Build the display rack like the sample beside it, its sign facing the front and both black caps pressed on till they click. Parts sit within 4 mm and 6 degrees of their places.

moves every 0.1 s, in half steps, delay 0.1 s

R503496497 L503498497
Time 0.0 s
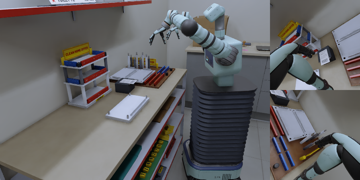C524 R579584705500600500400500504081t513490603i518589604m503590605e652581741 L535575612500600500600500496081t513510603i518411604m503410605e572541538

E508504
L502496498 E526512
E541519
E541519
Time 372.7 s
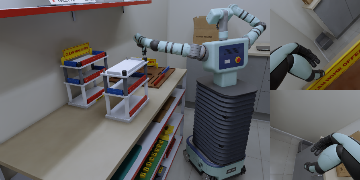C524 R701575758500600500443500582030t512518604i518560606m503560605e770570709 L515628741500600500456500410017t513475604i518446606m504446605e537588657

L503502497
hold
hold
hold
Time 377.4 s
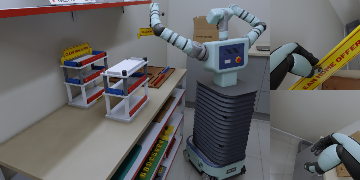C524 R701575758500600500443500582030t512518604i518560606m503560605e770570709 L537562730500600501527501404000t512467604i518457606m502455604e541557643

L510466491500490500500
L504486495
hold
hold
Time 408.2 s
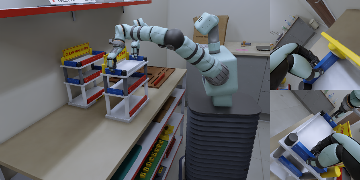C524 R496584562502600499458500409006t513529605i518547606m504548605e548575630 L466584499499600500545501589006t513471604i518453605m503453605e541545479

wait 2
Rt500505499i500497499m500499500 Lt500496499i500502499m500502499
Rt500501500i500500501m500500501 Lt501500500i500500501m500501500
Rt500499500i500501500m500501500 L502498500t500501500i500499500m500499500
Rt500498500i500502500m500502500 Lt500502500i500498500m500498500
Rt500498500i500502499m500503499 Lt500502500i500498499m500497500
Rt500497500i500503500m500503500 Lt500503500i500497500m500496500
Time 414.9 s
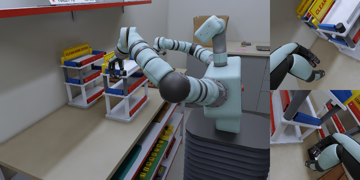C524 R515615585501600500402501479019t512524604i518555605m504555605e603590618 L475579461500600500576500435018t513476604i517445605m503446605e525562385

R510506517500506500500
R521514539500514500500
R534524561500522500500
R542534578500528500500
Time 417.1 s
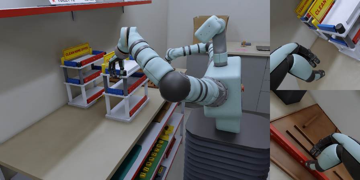C524 R542644640500600500410500543019t512524604i518555605m504555605e635587617 L475579461500600500576500435018t513476604i517445605m503446605e525562385

hold
hold
hold
R503514496
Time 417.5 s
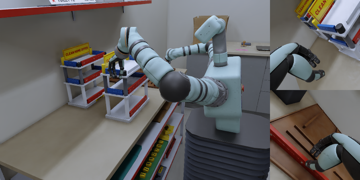C524 R541644640500600500410500543019t512524604i518555605m504555605e635588618 L475579461500600500576500435018t513476604i517445605m503446605e525562385

R502530495
R500530496
R502522499
R502512499
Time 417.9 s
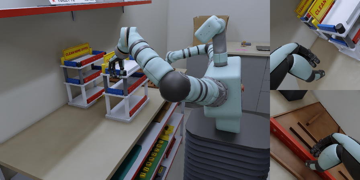C524 R541650639500600500410500543019t512524604i518555605m504555605e634590618 L475579461500600500576500435018t513476604i517445605m503446605e525562385

hold
hold
hold
Rt500505500i500495500m500495500
hold
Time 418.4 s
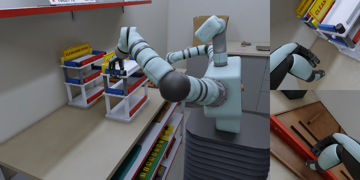C524 R541651639500600500410500543019t512524604i518555605m504555605e634591618 L475579461500600500576500435018t513476604i517445605m503446605e525562385

Rt500505500i500495500
Rt500505500i500495500m500495500
Rt500505500i500495500m500495500
Rt500500499i500495500m500495500
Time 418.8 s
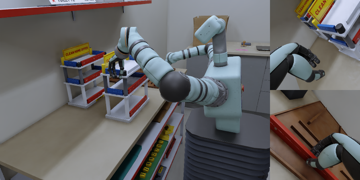C524 R541651639500600500410500543008t513529605i518549606m504549605e634591618 L475579461500600500576500435018t513476604i517445605m503446605e525562385

Rt501504498i500498499m500500499
Rt501509497i500496498m500499498
R504484498t501510497
R503462496i499496498m500498499
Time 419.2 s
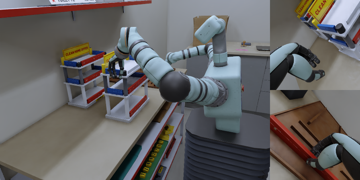C524 R541651639500600500410500543007t513529604i518548605m504549605e634591618 L475579461500600500576500435018t513476604i517445605m503446605e525562385

R499440480i499495498m500497499
R495422453
R491414435
R491412429
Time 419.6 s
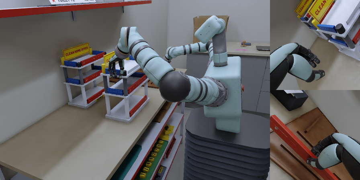C524 R540638633500600501410500543006t513530604i517548605m503549605e635586617 L475579461500600500576500435018t513476604i517445605m503446605e525562385

R491412429497500499500
R491412431
R491412429
R491412426
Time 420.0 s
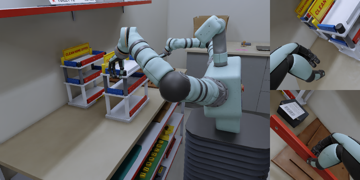C524 R538619617500600500410500544006t513530604i517548605m503549605e634581617 L475579461500600500576500435018t513476604i517445605m503446605e525562385

R492412428
R491412429
R491412429
R491414429
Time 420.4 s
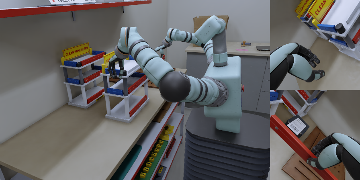C524 R536600601500600500410500544006t513530604i517548605m503549605e625579617 L475579461500600500576500435018t513476604i517445605m503446605e525562385

R491416429
R490414427
R485420423
R479428419
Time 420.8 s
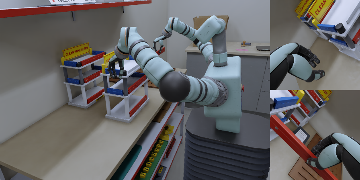C524 R533581586500600499410500543006t513530604i517548605m503549605e611572615 L475579461500600500576500435018t513476604i517445605m503446605e525562385

R470440414
R460452411
R452466410t500507498i500494498
R447480408
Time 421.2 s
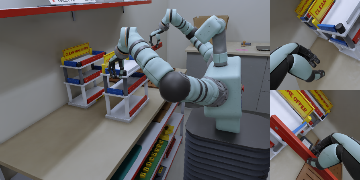C524 R525570566501600500410501544006t513530604i517548605m503549605e595559606 L475579461500600500576500435018t513476604i517445605m503446605e525562385

R443490410
R442496410e420488434
R440498411
R439498414
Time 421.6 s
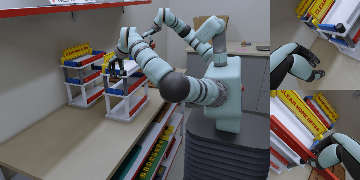C524 R512568546501600500410501544006t512530604i518548605m503549605e578552592 L475579461500600500576500435018t513476604i517445605m503446605e525562385

R441498413
R441498413e437506415
R455508433
R477526467
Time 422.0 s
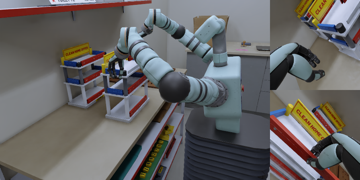C524 R498568526501600500410501544006t512530604i518548605m503549605e564550573 L475579461500600500576500435018t513476604i517445605m503446605e525562385

R495528494
hold
hold
R504496500
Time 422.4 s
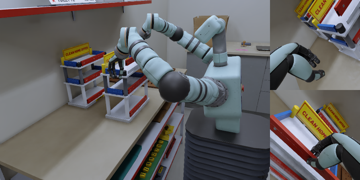C524 R496573524500600499410501543006t512530604i518548605m503549605e560553571 L475579461500600500576500435018t513476604i517445605m503446605e525562385

hold
hold
hold
R504498505
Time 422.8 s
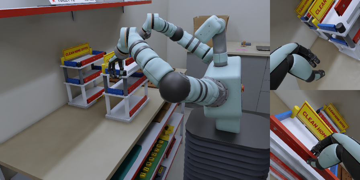C524 R496573524500600500410500543006t512530604i518548605m503549605e560553570 L475579461500600500576500435018t513476604i517445605m503446605e525562385

R505498506
hold
hold
hold
R504498498503500501500
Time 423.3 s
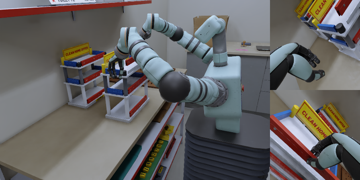C524 R496573524500600499410501543006t512530604i518548605m503549605e560553571 L475579461500600500576500435018t513476604i517445605m503446605e525562385

R505502496504500505500
R506504495504502505500
R506506499
R504506500
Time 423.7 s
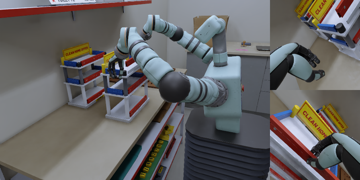C524 R496574523498600502410498544006t512530604i518548605m503549605e560553571 L475579461500600500576500435018t513476604i517445605m503446605e525562385

R504508500
R504508500
R504506503
R504506503
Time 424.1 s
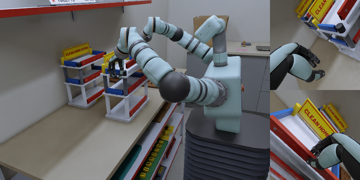C524 R496576523498600502410497544006t512530604i518548605m503549605e560554571 L475579461500600500576500435018t513476604i517445605m503446605e525562385

R503508501
R503508501
R504506500
R504506500
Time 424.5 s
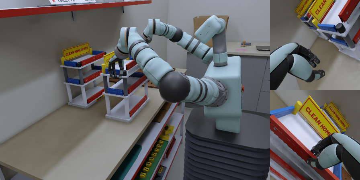C524 R496579523498600502410497544006t512530604i518548605m503549605e560555572 L475579461500600500576500435018t513476604i517445605m503446605e525562385

R504506503
R504506503
R504506500
R504508500
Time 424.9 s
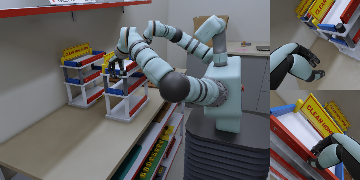C524 R496581524498600502410497544006t512530604i518548605m503549605e559556573 L475579461500600500576500435018t513476604i517445605m503446605e525562385

R503508501
R503506501
R504506500
R504506500
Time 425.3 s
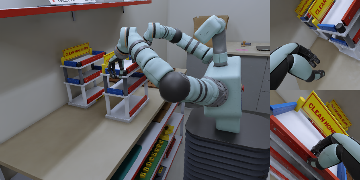C524 R496583523498600502410497544006t512530604i518548605m503549605e559557573 L475579461500600500576500435018t513476604i517445605m503446605e525562385

hold
R504498503
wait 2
Rt501505499i500497499
Rt500501500i500499500m500499500
Rt500499500i500501500m500501500
Rt500499500i500502500m500502500
Rt500498500i500502500m500503500
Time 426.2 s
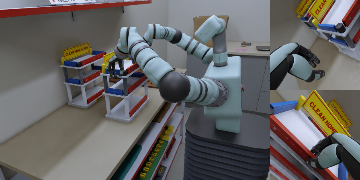C524 R496584524498600502410497544009t512528605i518549605m503549605e559557573 L475579461500600500576500435018t513476604i517445605m503446605e525562385

Rt500498500i500503500m500503500
R504496500t500493500i500507500m500507500
Rt500488500i500513500m500512500
Rt500484500i500517500m500516500
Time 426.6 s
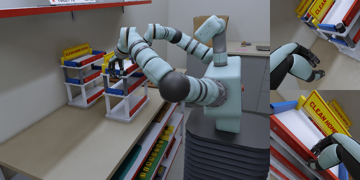C524 R496584523498600502410497544017t512524605i518553605m503554605e559557573 L475579461500600500576500435018t513476604i517445605m503446605e525562385

Rt500482500i500519500m500518500
Rt501486500i500514500m500514500
hold
hold
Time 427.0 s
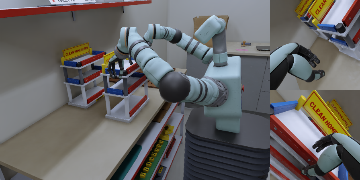C524 R496584523498600502410497544055t512506605i518573606m503573605e559557573 L475579461500600500576500435018t513476604i517445605m503446605e525562385

Rt500498500
hold
R503496501
R503490501
R504476503
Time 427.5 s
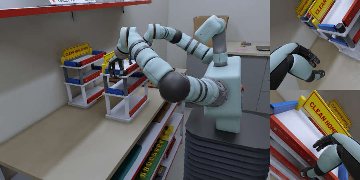C524 R496584523498600502410498544060t513503605i518575606m503575605e559557573 L475579461500600500576500435018t513476604i517445605m503446605e525562385

R511464510
R535462532e525488530
R559468554e541488553
R570472567e553488564
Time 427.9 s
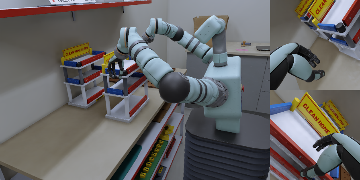C524 R501577528498600502410497544060t513503605i518575606m503575605e562554576 L474579461500600500576500435018t513476604i517445605m503446605e525562385

R571472570500500500500e559490563
R572472567e563492558
R569474565e567496557
R568474563e566498550
